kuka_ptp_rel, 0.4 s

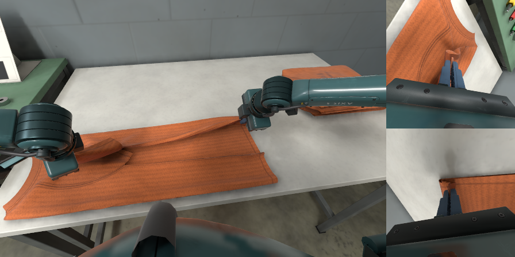R joints 97 56 -113 113 -125 58 -19, 519 -244 849, 52 0 -85, -85 0 -52, 3. L joints 106 50 -116 132 -118 96 19, 404 265 896, 37 43 -82, 79 32 52, 4. Torso joints 330. Base. Head -9 46. Camera 109 -12 1259, 69 -10 -72, -15 -99 0

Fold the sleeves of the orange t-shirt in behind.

R: PTP_REL {A1 -2.40, A2 1.61, A3 -0.35, A4 2.83, A5 -8.52, A6 -1.26, A7 5.30}
R: GRIP(0.0)
L: PTP_REL {A1 -4.80, A2 0.17, A3 -2.71, A4 3.00, A5 -8.72, A6 -0.07, A7 9.53}
L: GRIP(3.6)
